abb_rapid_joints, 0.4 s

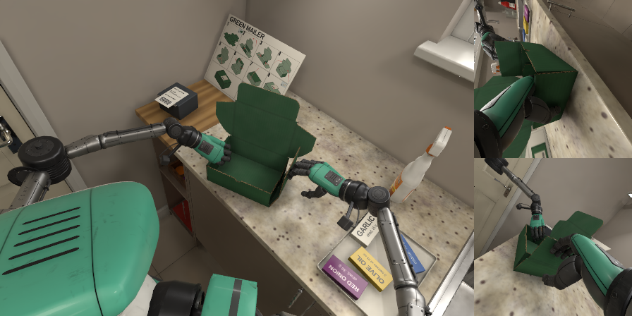R joints 112 96 -106 102 154 -53 -75, 470 -335 1032, 29 46 -84, 46 70 55, 49, tips 15 15 124, 21 79 125, 4 79 125, -13 80 122, -27 82 109. L joints 95 23 -94 78 112 -40 -89, 598 -78 943, 60 -24 -76, 46 89 8, 3, tips 16 -37 124, 22 -56 126, 3 -54 124, -13 -50 121, -27 -52 109. Torso joints 236. Base. Camera -49 -207 1708, 65 7 -76, 17 -98 5
T_ROB_R: MoveAbsJ [112.0,95.7,-105.9,101.9,154.3,-52.8,-75.3], vmax, fine, tool0;
T_ROB_R: g_MoveTo 48.9;
T_ROB_R: Set_thumb [14.9,14.8,124.3];
T_ROB_R: Set_index [21.1,78.5,125.4];
T_ROB_R: Set_middle [3.9,78.9,125.4];
T_ROB_R: Set_ring [-12.5,80.0,121.6];
T_ROB_R: Set_little [-27.5,82.0,109.4];
T_ROB_L: MoveAbsJ [95.1,22.7,-93.8,77.5,111.9,-39.8,-89.5], vmax, fine, tool0;
T_ROB_L: g_MoveTo 3.1;
T_ROB_L: Set_thumb [16.4,-36.9,123.8];
T_ROB_L: Set_index [21.7,-56.4,125.7];
T_ROB_L: Set_middle [3.2,-53.6,123.7];
T_ROB_L: Set_ring [-12.8,-50.3,121.1];
T_ROB_L: Set_little [-27.2,-52.2,109.4];
Set_torso [235.7];
Set_base [0.0,0.0,0.0];

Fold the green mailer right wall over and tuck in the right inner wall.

T_ROB_R: MoveAbsJ [109.4,83.8,-106.6,95.1,161.0,-55.6,-81.9], vmax, fine, tool0;
T_ROB_R: g_MoveTo 50.0;
T_ROB_R: Set_thumb [14.7,14.5,124.4];
T_ROB_R: Set_index [21.1,78.8,125.5];
T_ROB_R: Set_middle [3.9,78.9,125.1];
T_ROB_R: Set_ring [-12.6,79.8,121.6];
T_ROB_L: MoveAbsJ [94.4,22.1,-93.9,76.7,111.9,-39.6,-90.0], vmax, fine, tool0;
T_ROB_L: g_MoveTo 0.0;
T_ROB_L: Set_thumb [20.3,-68.6,107.9];
T_ROB_L: Set_index [20.0,-40.6,119.0];
T_ROB_L: Set_middle [4.0,-47.0,120.2];
T_ROB_L: Set_ring [-11.6,-44.8,118.5];
T_ROB_L: Set_little [-27.2,-52.5,109.4];
